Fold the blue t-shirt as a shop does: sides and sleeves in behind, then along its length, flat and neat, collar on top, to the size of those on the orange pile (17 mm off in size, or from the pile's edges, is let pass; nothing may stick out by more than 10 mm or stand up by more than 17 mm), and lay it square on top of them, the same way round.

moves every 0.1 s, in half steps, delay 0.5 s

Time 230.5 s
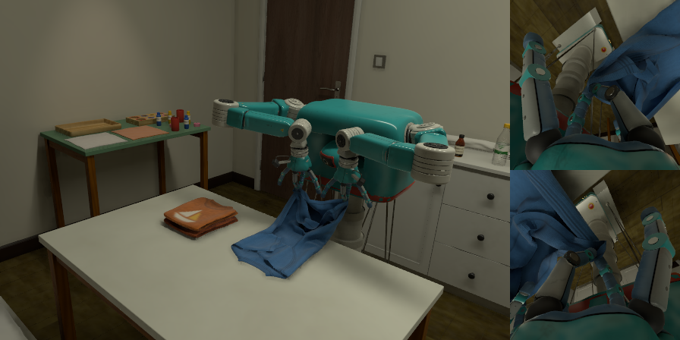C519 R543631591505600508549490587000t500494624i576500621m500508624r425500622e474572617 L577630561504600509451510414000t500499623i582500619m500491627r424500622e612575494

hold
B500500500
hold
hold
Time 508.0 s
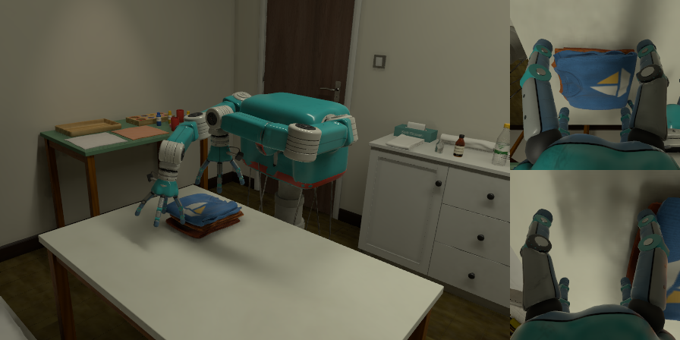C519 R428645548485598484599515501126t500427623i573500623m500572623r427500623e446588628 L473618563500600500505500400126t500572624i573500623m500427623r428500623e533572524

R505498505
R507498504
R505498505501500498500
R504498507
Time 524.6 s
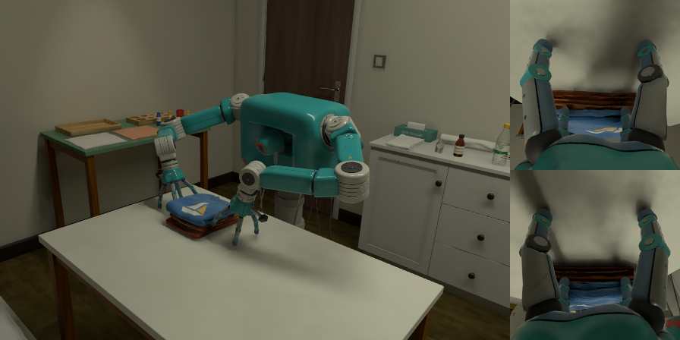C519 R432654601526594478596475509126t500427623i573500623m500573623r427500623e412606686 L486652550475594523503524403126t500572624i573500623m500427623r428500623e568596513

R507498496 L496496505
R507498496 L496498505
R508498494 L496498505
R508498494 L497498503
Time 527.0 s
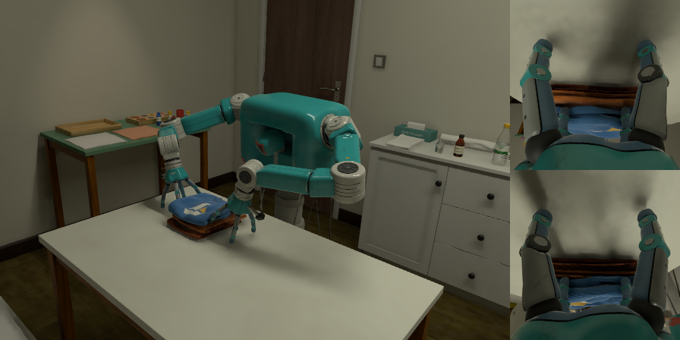C519 R435651598526594477597476508126t500427623i573500623m500573623r427500623e413605682 L484651552474594523503524403126t500572624i573500623m500427623r427500623e565596514

R497476503507500506500 L502476499493500494500
R505470497508500508500 L496468505492500492500
R510464494507500510500 L493462509493500490500e469472500
R510460493507500510500 L491458510493500490500
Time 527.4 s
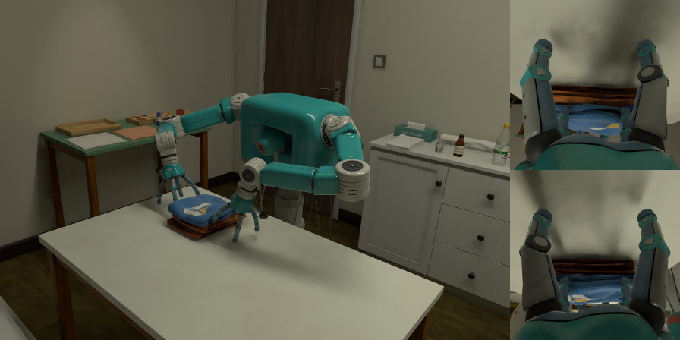C519 R431649600525594478597477508126t500427623i573500623m500573623r427500623e412604685 L487649550475594522503524403126t500572624i573500623m500427623r428500623e568594513

R513458491508500508500 L490454512492500492500
R516456488508500508500e501464467 L488454513492500492500
R516456486508500508500 L486456515492500492500
R521454483507500510500 L482456520493500490500
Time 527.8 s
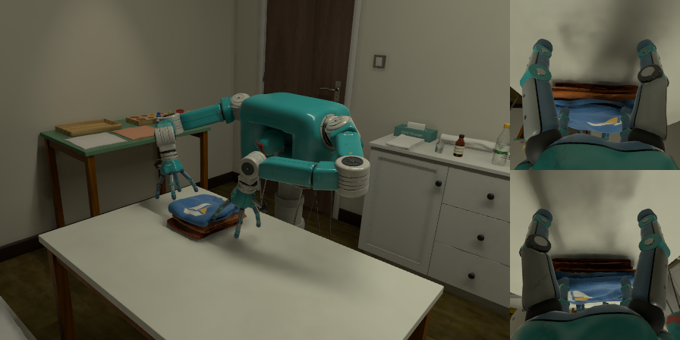C519 R430644602521596482598480507126t500427623i573500623m500573623r427500623e411600684 L487645549479596518504519402126t500572624i573500623m500427623r428500623e566591513

R529456479509500511500 L478454525491500489500
R532456474508500508500 L473454530490500491500
R537458473508500508500 L472458532492500492500
R537460473506500508500 L474462532494500492500
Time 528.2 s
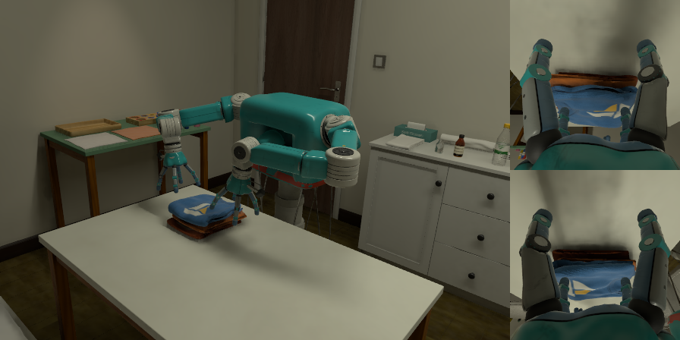C519 R433636600514598487599487507126t500427623i573500623m500573623r427500623e411593677 L485636551486598512505513401126t500572624i573500623m500427623r428500623e558585513

R534464474506500508500 L475464528493500494500
R526472480505500505500 L478470525495500495500
R521478485503502503500e513472477 L484478519497500497500
R515484492501500502500e508474486 L490486512
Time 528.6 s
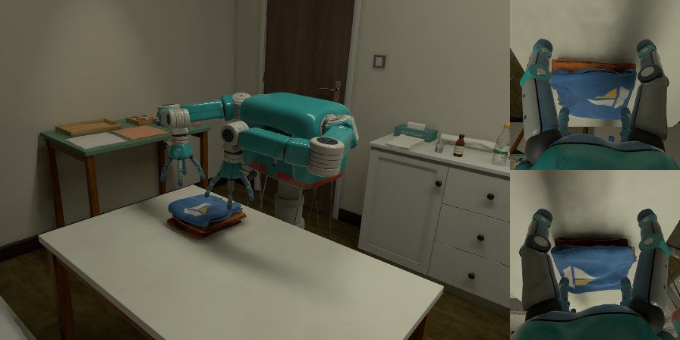C519 R438626595506600494600494506126t500427623i573500623m500573623r427500623e413586667 L480626556493600505506506400126t500572624i573500623m500427623r428500623e546579517

L498492506500500500500
R502496501500500500500
hold
hold
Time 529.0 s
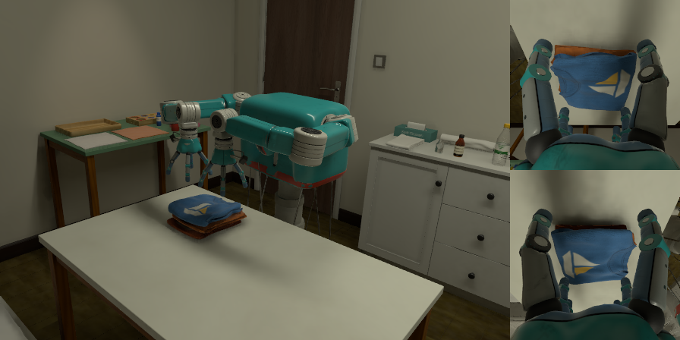C519 R445619590501600499600499506126t500427623i573500623m500573623r427500623e418581657 L475619562499600501506501400126t500572624i573500623m500427623r428500623e536574522

hold
L505500497
L511502491
L517506484
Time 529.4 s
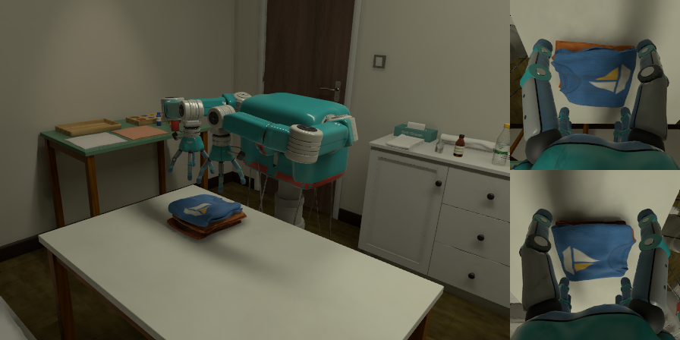C519 R447618588500600500600500506126t500427623i573500623m500573623r427500623e419577655 L473617564499600500506500400126t500572624i573500623m500427623r428500623e534573523

L522510481
L527512478502500501500
L528514475
L531518471501502502500
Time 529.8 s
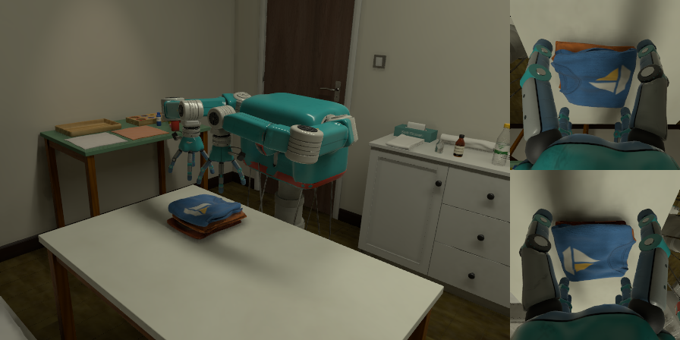C519 R447618588500600500600500506126t500427623i573500623m500573623r427500623e419577655 L474618563499600500506500400126t500572624i573500623m500427623r428500623e534573523

L530520473
L528522475501500502500
L525524476
L522522481
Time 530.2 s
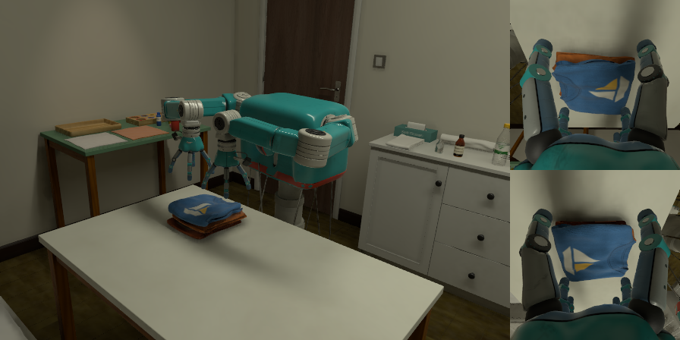C519 R447618588500600500600500506126t500427623i573500623m500573623r427500623e419577655 L478620559499600501506501400126t500572624i573500623m500427623r428500623e540575520

L521524483502500501500
L518526486
L516526488501500502500
L515528490
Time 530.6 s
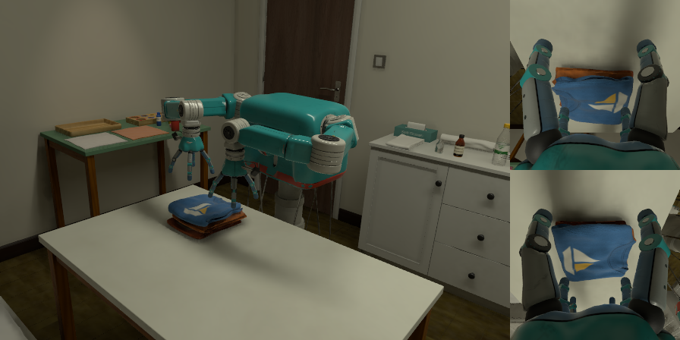C519 R447618588500600500600500506126t500427623i573500623m500573623r427500623e419577655 L485626552497600502505503400126t500572624i573500623m500427623r428500623e549577516

L515530490501500502500
L513530491
L510528493501500502500
L508530494
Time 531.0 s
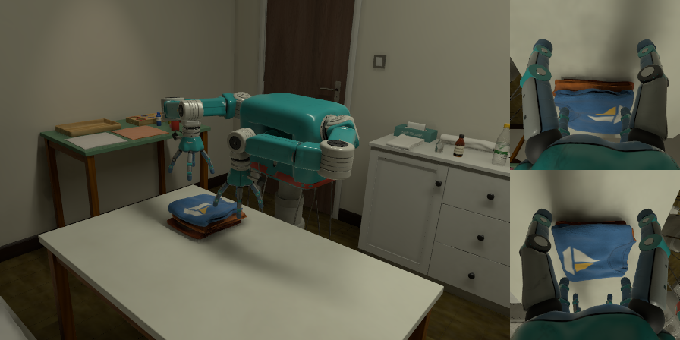C519 R447618588500600500600500506126t500427623i573500623m500573623r427500623e419577655 L489632548496600504505504400126t500572624i573500623m500427623r428500623e555580514

L507530496501500502500
L504530499
L502528501
L502528501
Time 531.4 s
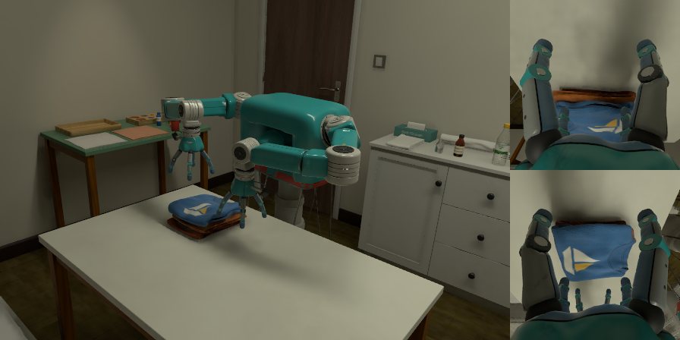C519 R447618588500600500600500506126t500427623i573500623m500573623r427500623e419577655 L491638546495600504505505400126t500572624i573500623m500427623r428500623e560584513

L502528501
L502526501
L502520501
L499516504
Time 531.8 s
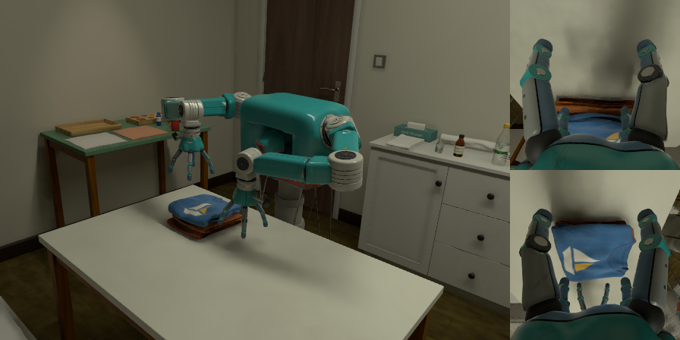C519 R447618588500600500600500506126t500427623i573500623m500573623r427500623e419577655 L492646545494600506505506400126t500572624i573500623m500427623r428500623e562588513

L496512505
L496504505e491498502
hold
L502496501
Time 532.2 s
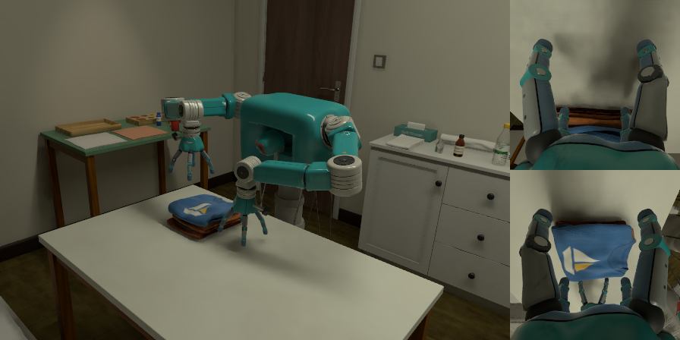C519 R447618588500600500600500506126t500427623i573500623m500573623r427500623e419577655 L492653545494600506505506400126t500572624i573500623m500427623r428500623e562591513

hold
hold
L499498502
L497498503
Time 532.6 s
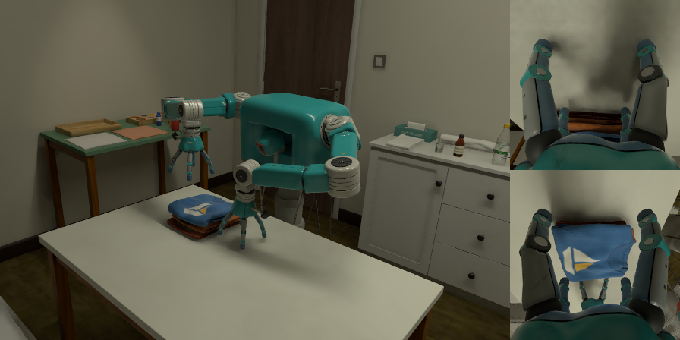C519 R447618588500600500600500506126t500427623i573500623m500573623r427500623e419577655 L491655546494600506505506400126t500572624i573500623m500427623r428500623e561593513

L496498505
L496496505
L496496505
L496498507
hold
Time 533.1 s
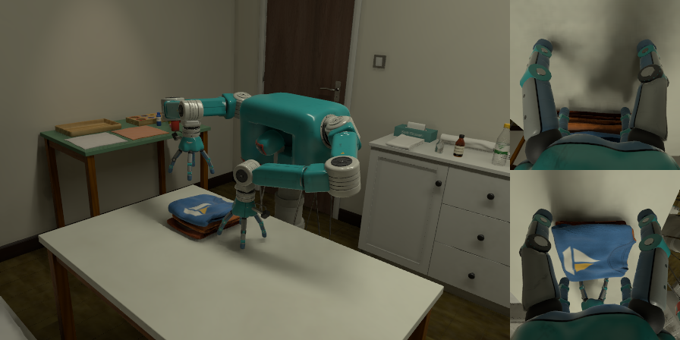C519 R447618588500600500600500506126t500427623i573500623m500573623r427500623e419577655 L492655546493600506505506400126t500572624i573500623m500427623r428500623e561592513

L498496506
L496496505
L496498505
L496498505
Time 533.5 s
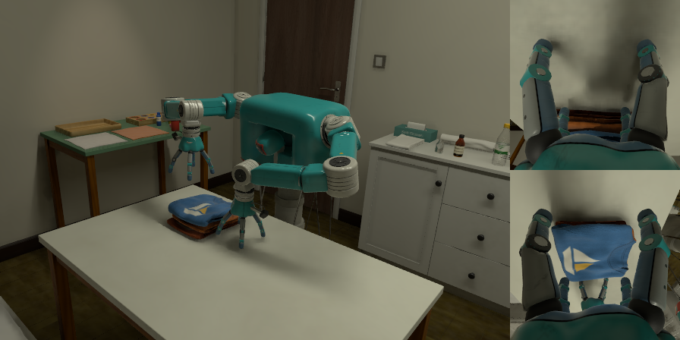C519 R447618588500600500600500506126t500427623i573500623m500573623r427500623e419577655 L491655546494600506505506400126t500572624i573500623m500427623r428500623e560593514

L496496505
L496496505
L496498505
L496498505
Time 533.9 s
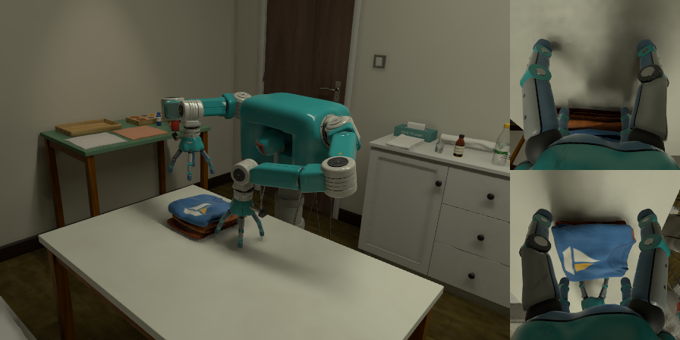C519 R447618588500600500600500506126t500427623i573500623m500573623r427500623e419577655 L490655548494600506505506400126t500572624i573500623m500427623r428500623e559593514

L496496505
L496496505
L496498505
L496498505r499500500
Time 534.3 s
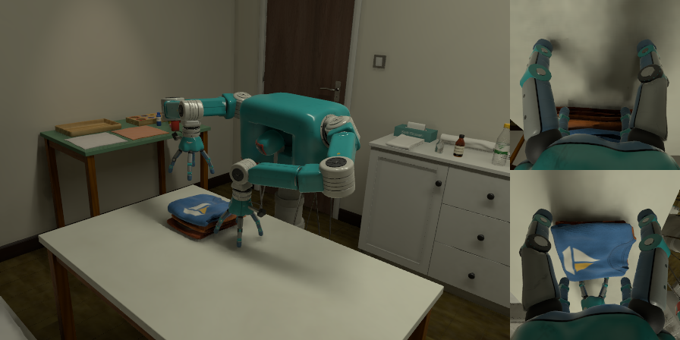C519 R447618588500600500600500506126t500427623i573500623m500573623r427500623e419577655 L489655548494600505505506400126t500572624i573500623m500428623r428500623e557593514

L496498505
L496498505
L496498505
L496496505
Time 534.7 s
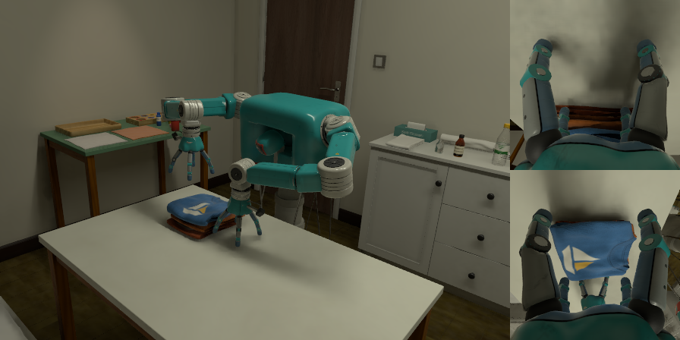C519 R447618588500600500600500506126t500427623i573500623m500573623r427500623e419577655 L488655549494600506505506400126t500572624i573500623m500428623r428500623e556594515

L496496505
L496498505
L496498505
L496498505m500499500
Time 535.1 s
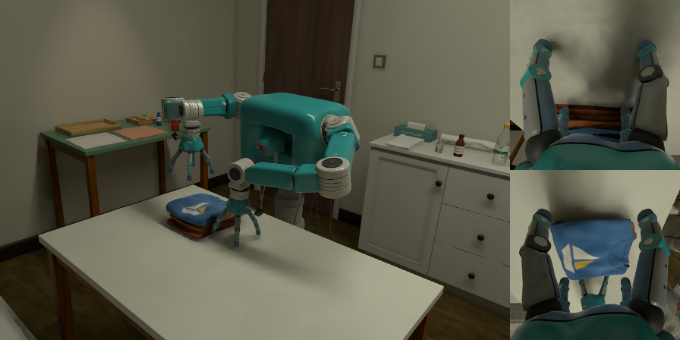C519 R447618588500600500600500506126t500427623i573500623m500573623r427500623e419577655 L487656550494600506505506400126t500572624i573500623m500428623r427500623e555594515

L496498505500500500500
hold
hold
hold
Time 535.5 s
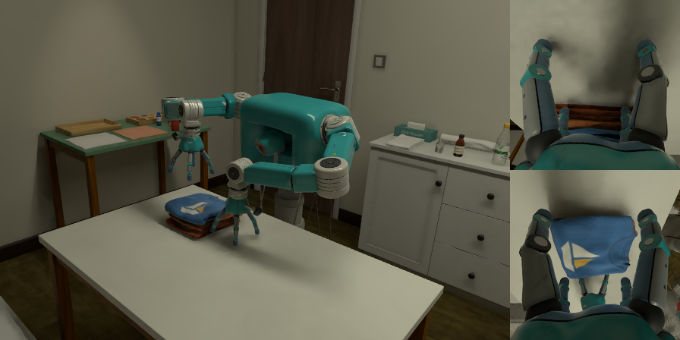C519 R447618588500600500600500506126t500427623i573500623m500573623r427500623e419577655 L486656551494600506505506400126t500572624i573500623m500428623r427500623e554594515

R504500499t500509500i491500500m500492500r508500500
R507504496t500512500i488500500m500488500r512500500 Lm500499499r500500499
R510508493t500512500i489500500m500489500r511500500
R511510489t500503501i498500501m500497501r503500501
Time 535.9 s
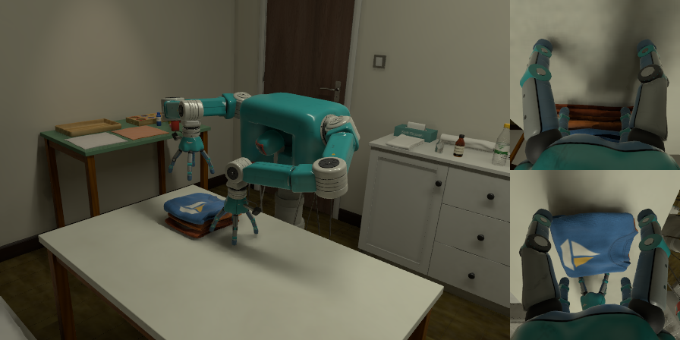C519 R447618588500600500600500506126t500427623i573500623m500573623r427500623e419577655 L485656552494600506505506400126t500572624i573500623m500427623r427500623e553594516

R514514487t500508502i486500502m500486502r514500502 Lr499500500
R516516486500498500500t500499500i497500500m500497500r503500500
R519520484t500500499i499500499m500499499r501500499
R518522486t500498499i504500499m500503499r497500499
R516524486t500510500i486500500m500486500r514500500 Lm500500501
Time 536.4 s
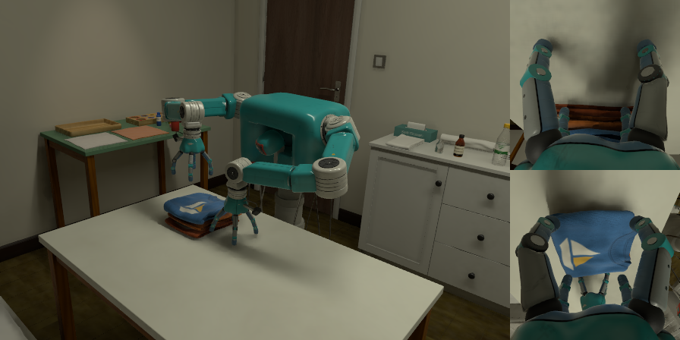C519 R448619588500600500600500506113t500437623i563500624m500563624r436500624e420578654 L485656552494600506505506400126t500572624i573500623m500427623r428500623e553594516

R514524487498498499500t500501499i501500499m500501499r499500499
R513524489
R511524491 Lm500501500
R510524493t500498500
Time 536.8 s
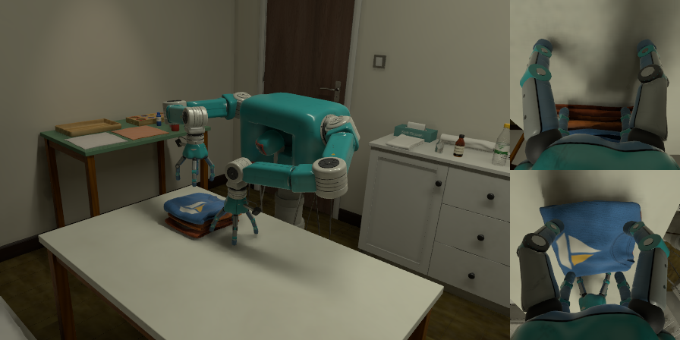C519 R451622584500600500600500506100t500441624i555500625m500555625r445500625e422580650 L485656552494600506505506400126t500572624i573500623m500427623r427500623e553594516

R510526493499498502500 Lm500500499
R508526494
R508526494500498500500
R507526496
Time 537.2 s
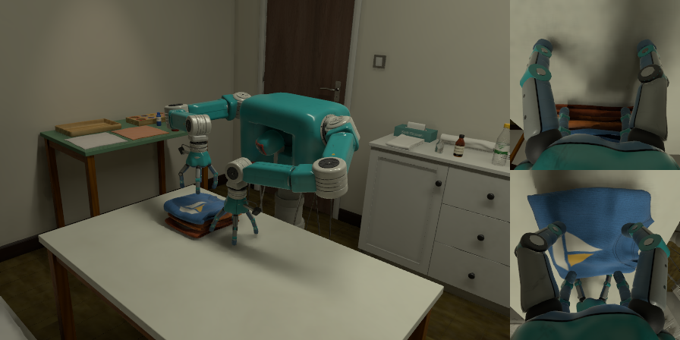C519 R454629581500600500600500507098t500443623i555500624m500554624r446500624e424583647 L485656552494600506505506400126t500572624i573500623m500427624r427500623e553594516

R505524497
R505522497
R504518499
R502512499500498500500
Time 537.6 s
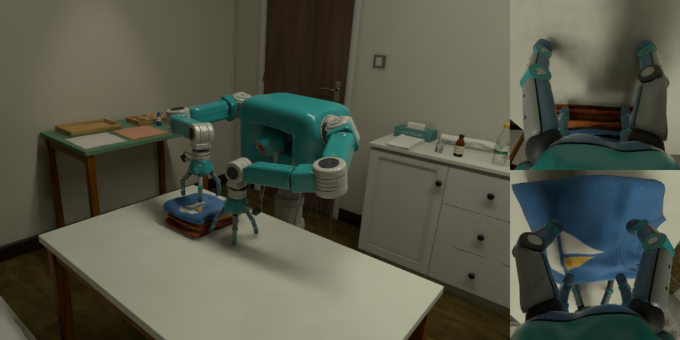C519 R456635579500600500600500508104t500441623i559500623m500558623r442500623e426587646 L485656552494600506505506400126t500572624i573500623m500428623r427500623e553594516

R502508501
hold
hold
hold
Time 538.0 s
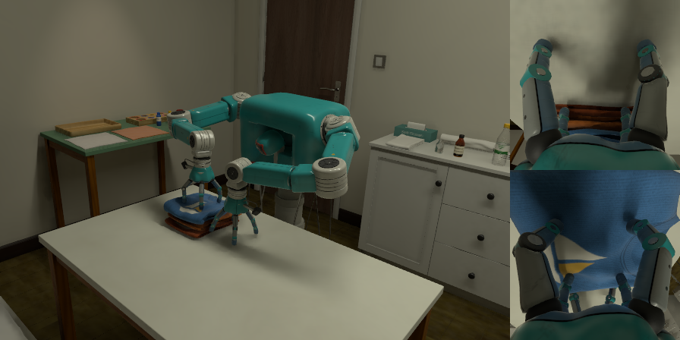C519 R457641578500600500600500509104t500441623i559500623m500558623r442500623e427590645 L485656552494600506505506400126t500572624i573500623m500427623r427500623e553594516

hold
R500500500
R500506500
R501510502
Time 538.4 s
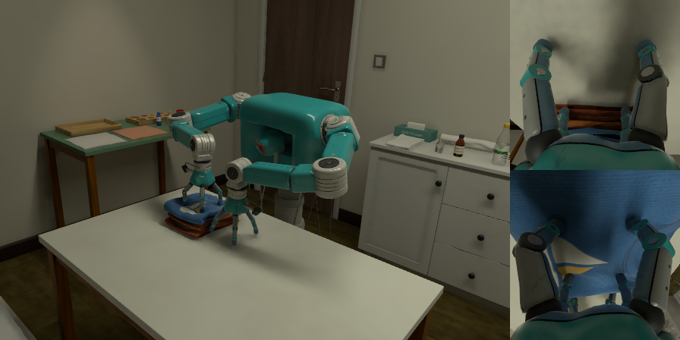C519 R458644578500600500600500509104t500441623i559500623m500558623r442500623e428591645 L485656552494600506505506400126t500572624i573500623m500427623r427500623e553594516

R501510502
R502510501
R502508501
hold
R504508499i496500501r497500501
R504508499t500501500
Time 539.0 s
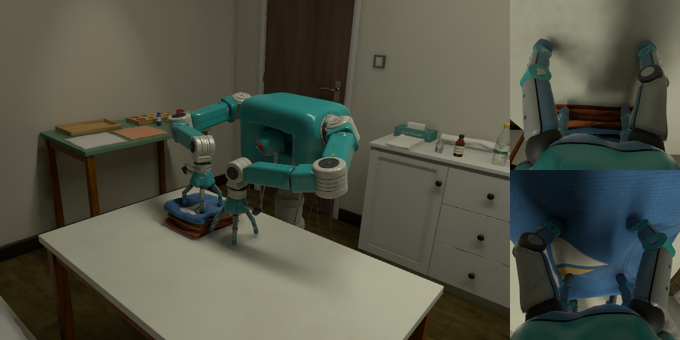C519 R457645578500600500600500509104t500441623i559500623m500558623r442500623e428592645 L485656552494600506505506400126t500572624i573500623m500427623r427500623e553594516

R504508499i495500501m500501500r496500500
Ri495500501r495500500
Ri495500501m500502501
R507510498i495500501r493500499
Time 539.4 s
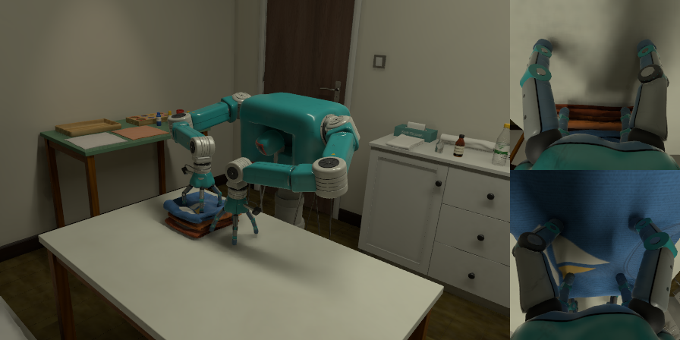C519 R457646578500600500600500509104t500441623i562500622m500558623r444500623e428592645 L485656552494600506505506400126t500572624i573500623m500427623r427500623e553594516

Ri495500501
Rt500501500i495500501m500503500r492500499
hold
Rt500502500m500504499r493500499 Lm500499500r498500499
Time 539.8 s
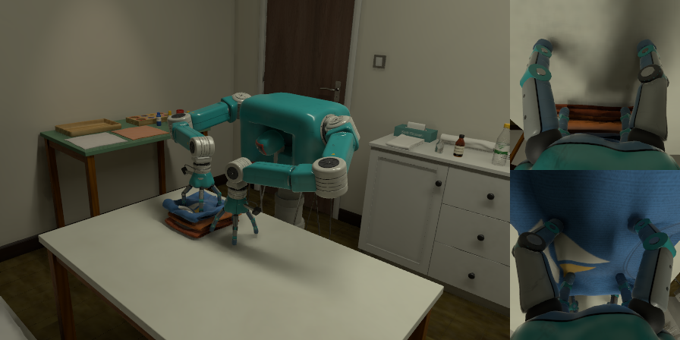C519 R457646578500600499600500509103t500441623i560500623m500558623r444500624e427593645 L485656552494600506505506400126t500572624i573500623m500427623r428500623e553594516

Rm500505499r493500499
Rr493500499 Lm500498500r497500499
Rm500506499r493500499
hold
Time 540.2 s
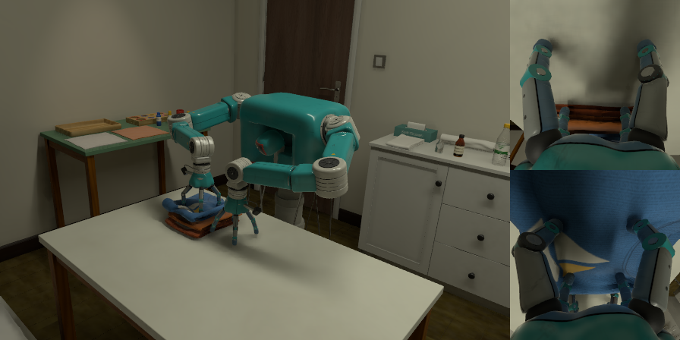C519 R457646578500600499600500509102t500441623i559500623m500557624r443500623e427593645 L485656552494600506505506400126t500572624i573500623m500428623r429500624e553594516

Rm500506499 Lm500497499r496500498
Ri498500500m500507500
Rt500501501r497500500
R506506500i499500500m500507500 Lm500497498r495500498
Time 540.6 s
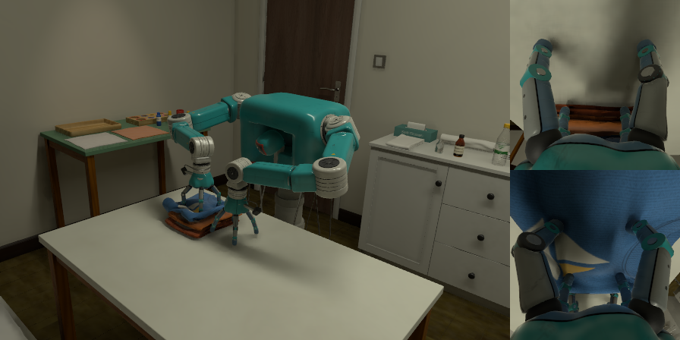C519 R457646578500600499600500509102t500441623i558500624m500557623r441500623e427593645 L485656552494600506505506400126t500572624i573500623m500428624r429500624e553594516

Rt500502501m500505499r499500500
Ri500500499r501500500
Ri501500500 Lm500496498r495500497
Rt500504501r501500500 Lr494500497
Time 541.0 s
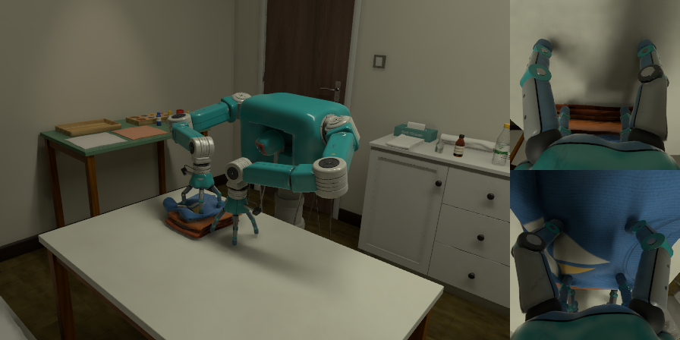C519 R457646578500600500600500509103t500441623i557500624m500558623r437500623e428593645 L485656552494600506505506400126t500572624i573500623m500428624r429500624e553594516

Rm500502500r501500500 L499496502
Rt500505501r501500500
Rt500504500i497500500m500498500r502500500
Rt500507501i491500501m500491501r508500501 Lm500495498
